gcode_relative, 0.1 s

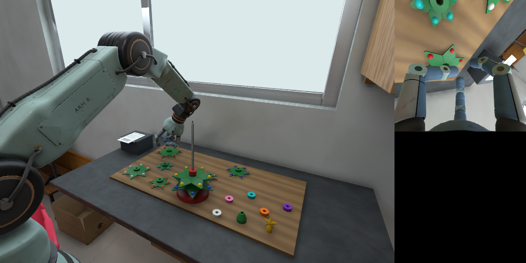R 563 229 78, -10 50 -86, -14 85 51, 30, tips 0 -12 132, 25 14 146, -25 14 147. Base. Camera -35 -435 482, 73 58 -36, 62 -78 0

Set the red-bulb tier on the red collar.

G91 G1 X12.8 Y0.6 Z-3.0 A0.0 B0.0 C0.5 S30.0
